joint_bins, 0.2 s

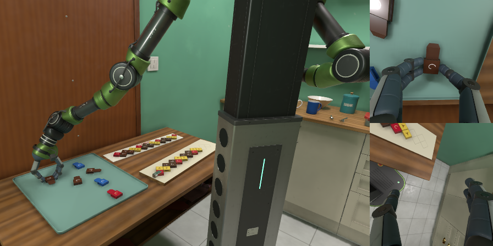R joints -8 -56 141 19 -85 30, 202 -178 245, 56 0 -83, 72 -49 48, 126, tips 0 -75 146, 12 74 147, -12 74 147. L joints 68 26 34 -48 -41 -100, 225 727 21, 0 1 -100, -44 90 1, 30, tips 0 23 146, 12 -23 147, -12 -23 147. Torso joints 828. Base. Camera -775 474 570, 90 -30 -31, -30 -95 5

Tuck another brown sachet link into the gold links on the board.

128 128 128 128 128 128 255 128 128 128 128 128 128 128 128 128 128 128 128 128 128 128 28 128 127 127 128 130 127 128 129 127 128 128 128 128
